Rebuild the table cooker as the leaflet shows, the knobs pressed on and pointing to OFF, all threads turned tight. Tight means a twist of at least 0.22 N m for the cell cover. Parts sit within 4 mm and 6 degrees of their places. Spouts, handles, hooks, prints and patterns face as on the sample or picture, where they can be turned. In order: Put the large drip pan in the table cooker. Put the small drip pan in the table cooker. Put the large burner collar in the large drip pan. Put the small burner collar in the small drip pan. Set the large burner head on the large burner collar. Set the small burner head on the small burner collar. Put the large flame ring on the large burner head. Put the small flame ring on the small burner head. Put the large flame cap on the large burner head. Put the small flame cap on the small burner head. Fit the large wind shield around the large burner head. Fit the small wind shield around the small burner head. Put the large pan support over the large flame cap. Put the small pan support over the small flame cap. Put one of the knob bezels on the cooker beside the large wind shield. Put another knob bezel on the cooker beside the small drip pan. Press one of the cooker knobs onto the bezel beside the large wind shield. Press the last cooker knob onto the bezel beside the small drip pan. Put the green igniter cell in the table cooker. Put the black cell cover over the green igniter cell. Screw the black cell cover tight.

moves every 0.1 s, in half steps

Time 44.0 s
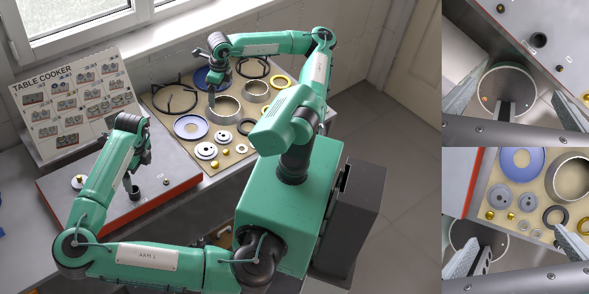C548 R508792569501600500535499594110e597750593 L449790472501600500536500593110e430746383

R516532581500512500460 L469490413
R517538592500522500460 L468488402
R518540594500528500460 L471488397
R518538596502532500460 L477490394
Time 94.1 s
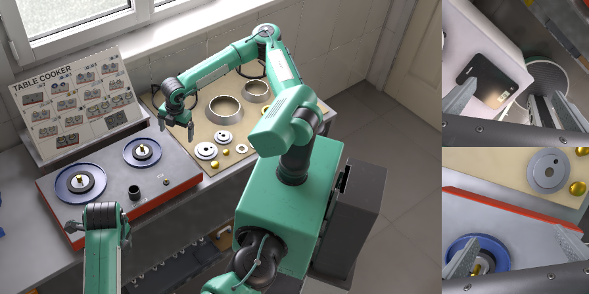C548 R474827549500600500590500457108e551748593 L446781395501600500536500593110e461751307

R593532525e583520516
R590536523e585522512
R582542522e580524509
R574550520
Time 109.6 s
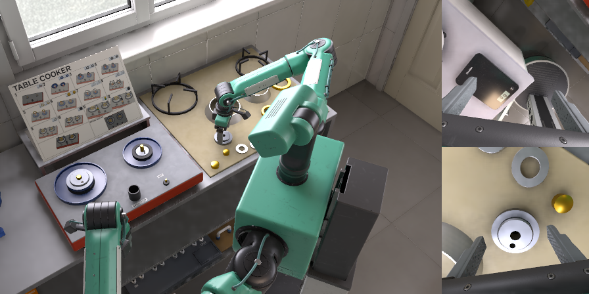C548 R515853576500600500474500404090e601761593 L446782395500600500536500593110e461751307

R502526498
R502518500500500500500
R502508500
R502502498
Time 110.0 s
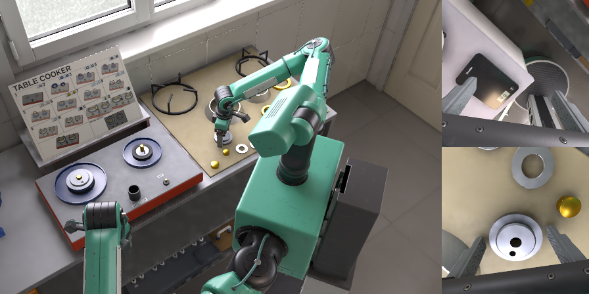C548 R516857576500600500474500404090e598761593 L446782395500600500536500593110e461751307

hold
R500498498500500500460
R500498500500500500460
R502498500500500500460
R502498500500500500490
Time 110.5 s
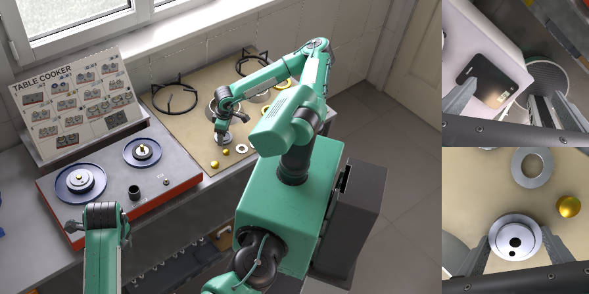C548 R516857576501600500474500404073e598761593 L446782395500600500536500593110e461751307

R502498498500500500490
R502498498500500500490
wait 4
R500494498
R500488498
R497480496
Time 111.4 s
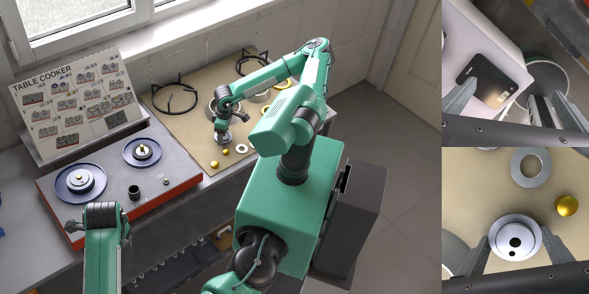C548 R515855575501600500474500404073e598761593 L446782395501600500536500593110e461751307

R495476495
R491472493500498500500
R487468492500496500500
R482468488500490500500
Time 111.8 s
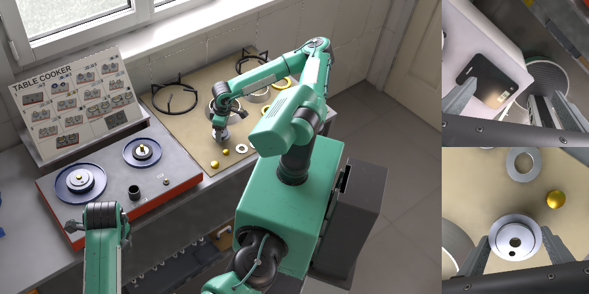C548 R513849574501600500476500403073e598761593 L446782395500600500536500593110e461751307

R474470488500482500500
R467472484500472500500
R463472479500464500500
R461474479500458500500
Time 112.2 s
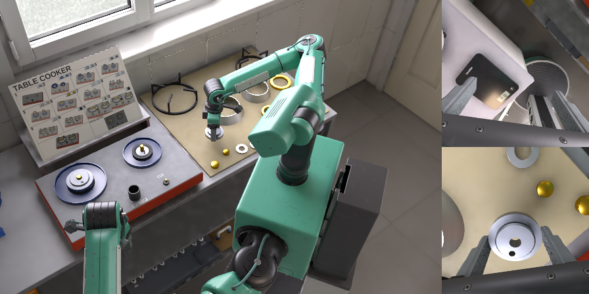C548 R505844570501600500499500400073e591759595 L446782395500600500536500593110e461751307

R458476478500456502500
R456476478500454502500
R456474478500454500500
R459476480500456500500
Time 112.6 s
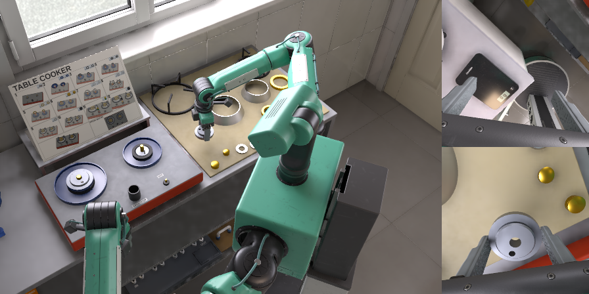C548 R495839566501600500534500406073e581757596 L446782395500600500536500593110e461751307

R459476480500456500500
R458476478500454500500
R456476478500454502500
R456478478500454502500
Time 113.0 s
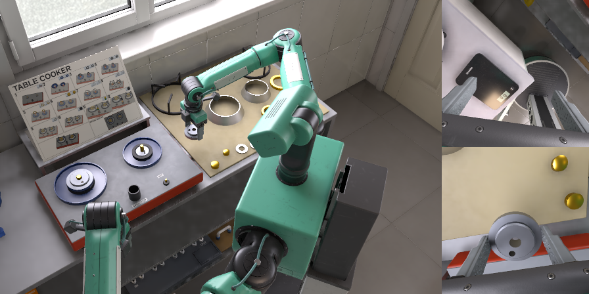C548 R485834561500600500564500423073e570755596 L446782395500600500536500593110e461751307

R458478478500454500500e443482494
R459478480500456500500
R457476480500454500500
R459476480500454500500
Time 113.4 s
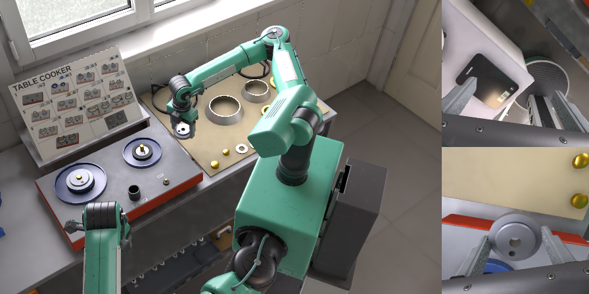C548 R475830556501600500587499450073e559751595 L446782395500600500536500593110e461751307

R458478478500454500500
R456478478500456502500
R456478478500456502500
R458480478500454500500e449484485
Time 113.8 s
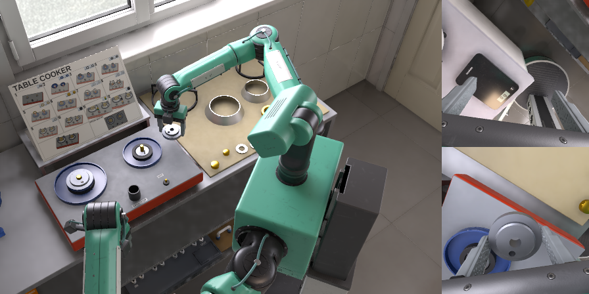C548 R465826551500600500599500483073e549750593 L446782395500600500536500593110e461751307

R456482478500454500500
R454484478500456500500
R456488478500456500500
R454492478500454502500
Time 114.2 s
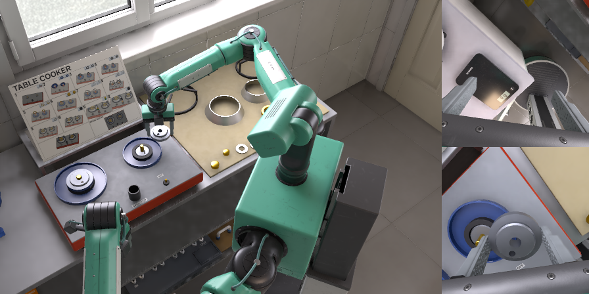C548 R455823547501600500598499518073e538747589 L445782395501600500536500593110e461751307

R454494478500454502500
R456498478500456500500
R461500479500456500500
R465506483500454502500e456502478
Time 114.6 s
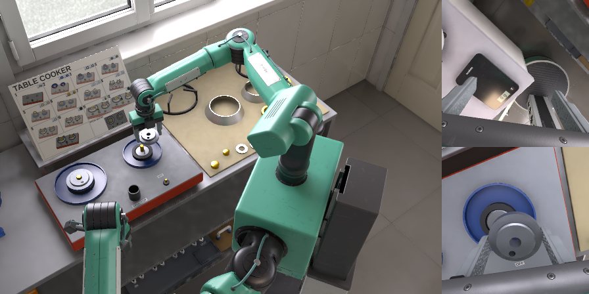C548 R445824542500600500586500551073e528748585 L445782395501600500536500593110e461751307

R472508486500454502500
R478510489500454500500
R485512492500456500500
R491512495500460500500
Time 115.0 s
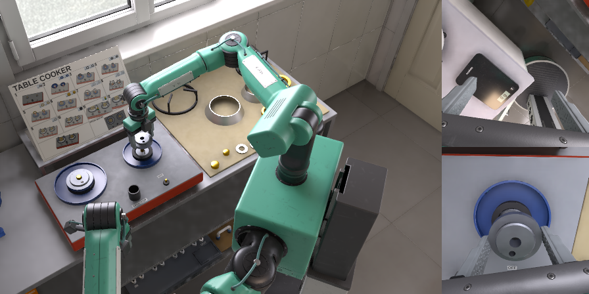C548 R440827540500600500564500577073e523749582 L445782395501600500536500593110e461751307

R495508495500466502500
R495504497500474502500
R498504498500482500500
R500502500500490500500
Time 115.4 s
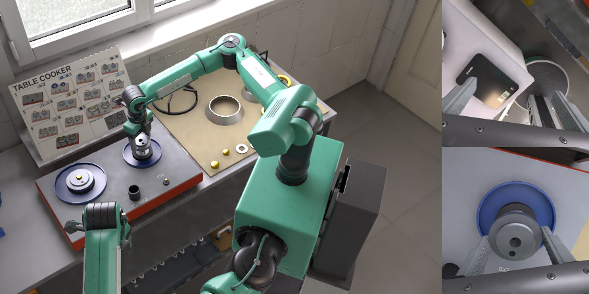C548 R439829539500600500549500587073e521751581 L446782395501600500536500593110e461751307

hold
hold
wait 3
R504498501
hold
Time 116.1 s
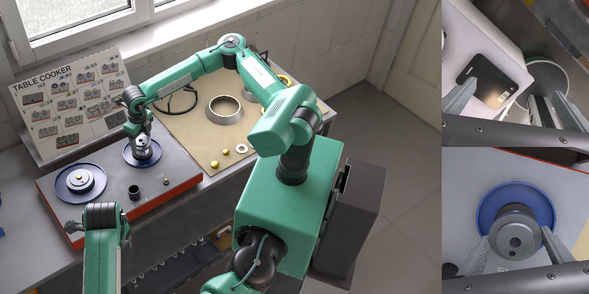C548 R440829539500600500548500588073e521751581 L445782395501600500536500593110e461751307

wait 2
R502500500
R502504500
R504508499
R502508500
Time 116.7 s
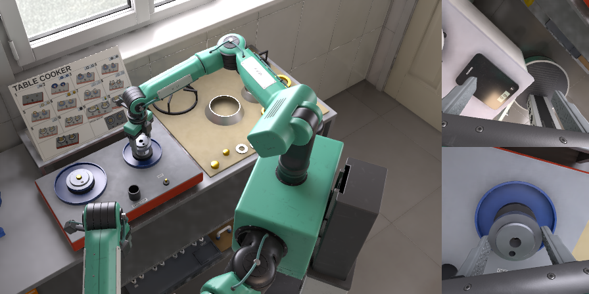C548 R440830539500600500548500588073e521752581 L446782395501600500536500593110e461751307

R502508500
R502508500
R502510500
R502510500
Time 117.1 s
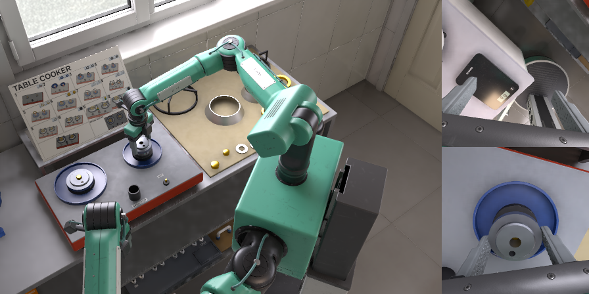C548 R440832539500600500548500587073e521753581 L446782395501600500536500593110e461751307

R502510500
R502508500
R502508500
R502508500
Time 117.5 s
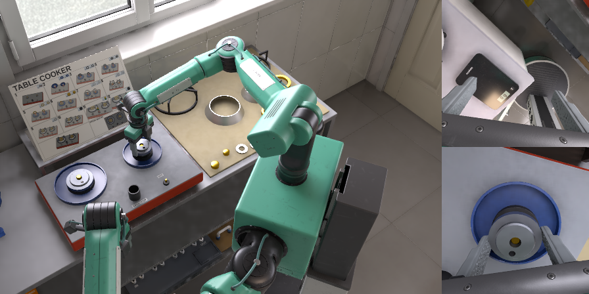C548 R440835539500600500548500587073e521754581 L446782395501600500536500593110e461751307

R502508500e489500494
R502508500
R502508500500500500500
R504510501500500500513
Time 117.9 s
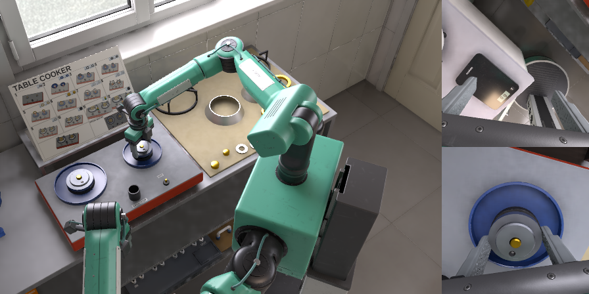C548 R440837539500600500548500587073e520754581 L446782395501600500536500593110e461750307

R502506502
hold
hold
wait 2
R504480499
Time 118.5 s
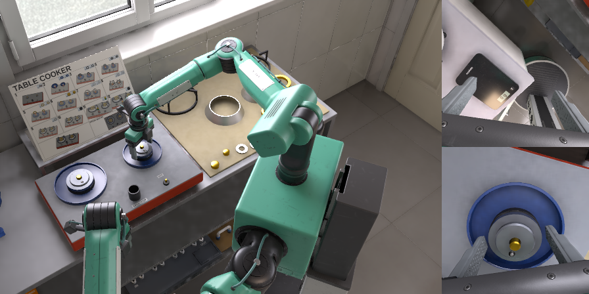C548 R440838539500600500548500587086e520755581 L446782395501600500536500593110e461750307

R506458501
R511442508500502500500
R523438519500506498524
R544452536500510498500
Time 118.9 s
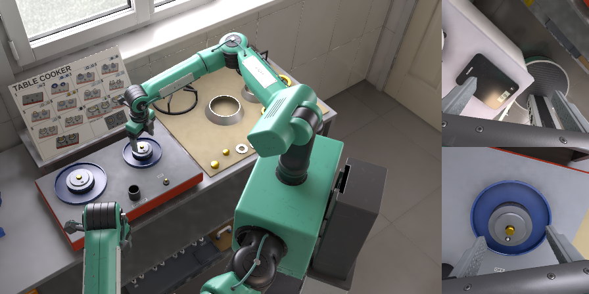C548 R442827541500600500550500586096e524750583 L446782395501600500536500593110e461750307

R562472550500512500500
R576488562500518500500e580492535
R583498569500522500500
R585500571500522500500
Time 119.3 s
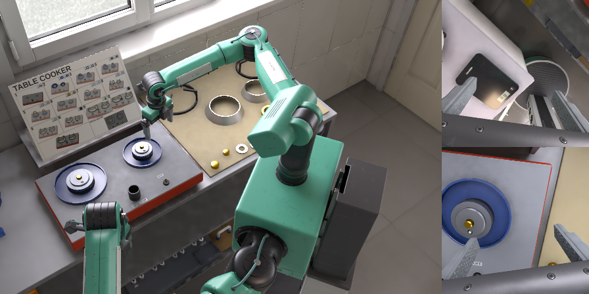C548 R457824554500600500561500579110e542749591 L446782395501600500536500593110e461751307

R585502571500522500500
R585504569500522498500
R583506569500522498500
R581506571500524500500
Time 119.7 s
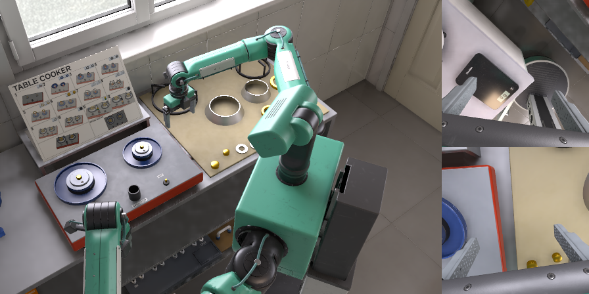C548 R475825570501600500574500568110e564752596 L446782395501600500536500593110e461751307

R583504571500524500500e589512503
R585504571502522500500e587510498
R583504569502522500500
R581504569500524498500
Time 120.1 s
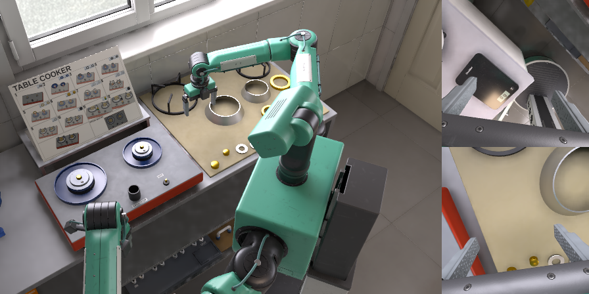C548 R494826587500600501585499553110e586756595 L446782395501600500536500593110e461751307

R581504569500524498500
R583506569500522500500
R583506569500522500500
R583504569500522500500
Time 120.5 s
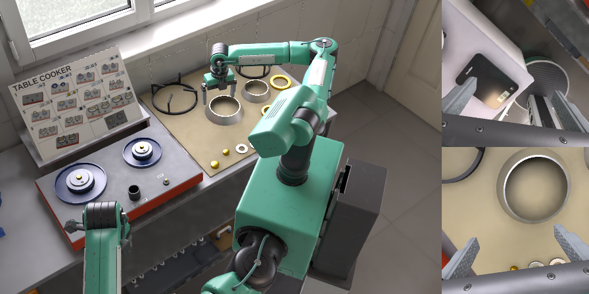C548 R511827602501600500593499538110e604761592 L446781395500600500536500593110e461751307

R583504571502524500500
R581504569502524500500
R580504567500522500500
R581504569500522500500
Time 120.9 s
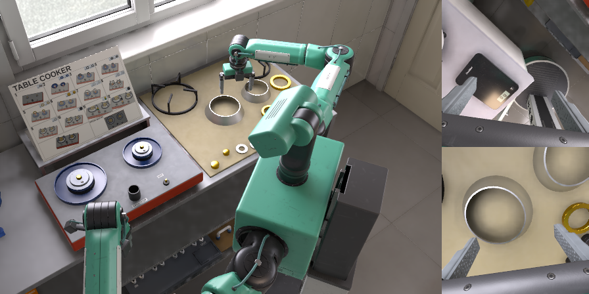C548 R529828618501600500598499520110e617764586 L446781395500600500536500593110e461751307

R583506571502524498500e534512481
R583504571502524500500e532516481
R581504569500522500500e526512484
R582504567500522500500e520508487
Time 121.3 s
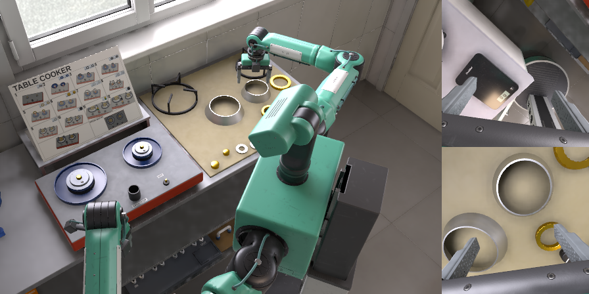C548 R548829635501600500600499503110e625767582 L446782395500600500536500593110e461751307

R580504567502522500500e517502490
R581504569502522500500e506502497
R581504569502524500500e504504497
R581506569502524500500e495500505
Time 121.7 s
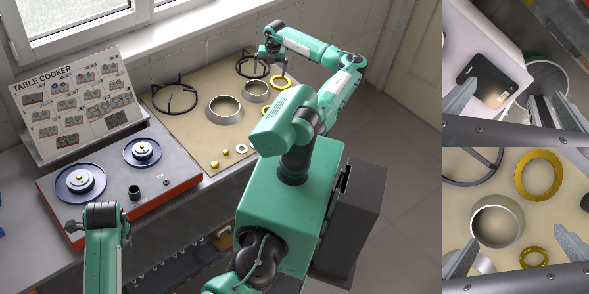C548 R566831651501600500599499485110e627768580 L446781395500600500536500593110e461751307

R578510565502522500500e493498505
R560522552502522500500e487498508
R542538536502522498500
R521554521502520500500
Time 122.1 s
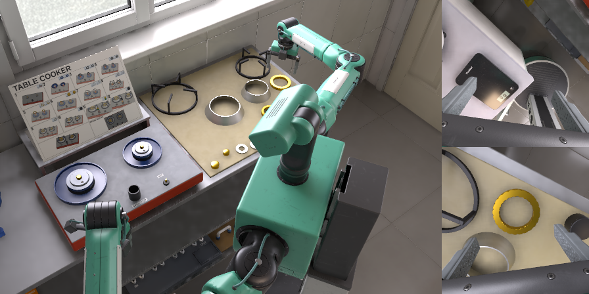C548 R580836663501600501595499468110e625767582 L446781395500600500536500593110e461751307

R511562508502518500500
R504548501500514500500
R500528500500510500500
R502510498502506500500
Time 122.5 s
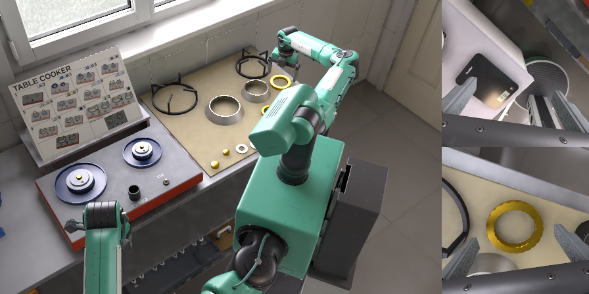C548 R581847664502600501591499458110e621766584 L446781395500600500536500593110e461751307

hold
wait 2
R500498498
hold
R498498498
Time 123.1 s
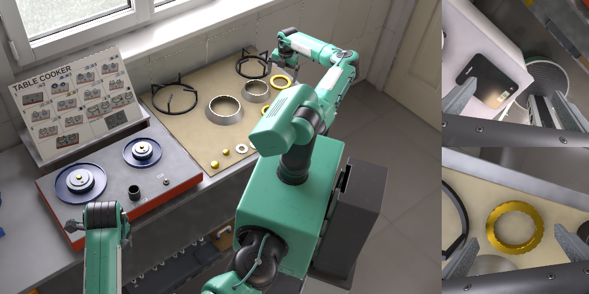C548 R581848664502600501590499457110e622766584 L446781395500600500536500593110e461751307

R497496496
hold
hold
hold
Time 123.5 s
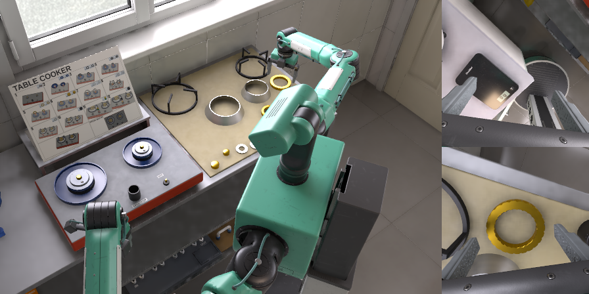C548 R580848664502600501590499457110e621766584 L446781395500600500536500593110e461751307

R502512498
R502524498
R500526498
R500524498
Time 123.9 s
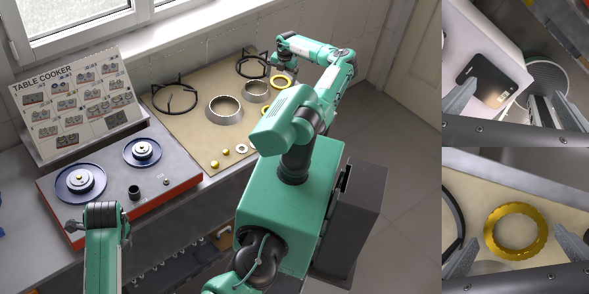C548 R580853664502600501590499457110e620765585 L446781395500600500536500593110e461751307

R502518498
R502510498
R502504498
hold
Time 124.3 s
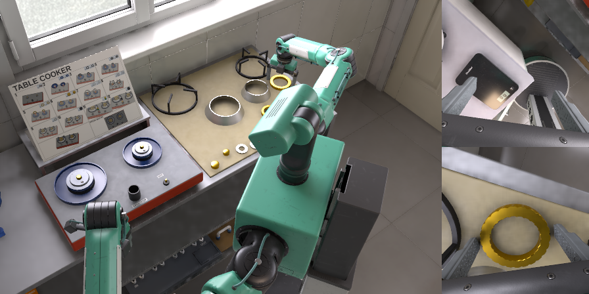C548 R581856664502600501590499457110e618765586 L446781395500600500536500593110e461751307

hold
R500496498500500500460
R500496498500500500460
R500496498500500500460
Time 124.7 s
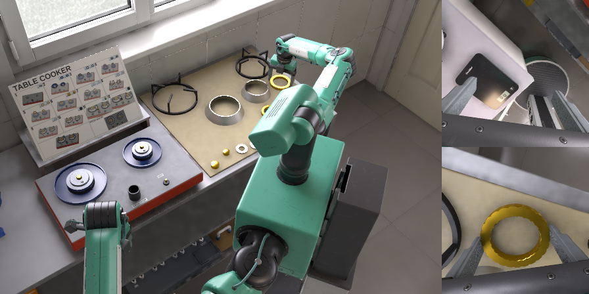C548 R581856664502600501590499457093e618765586 L446781395500600500536500593110e461751307

R502498498500500500490
R502498498500500500490
R502498498500500500490
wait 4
R501478496
R499456496
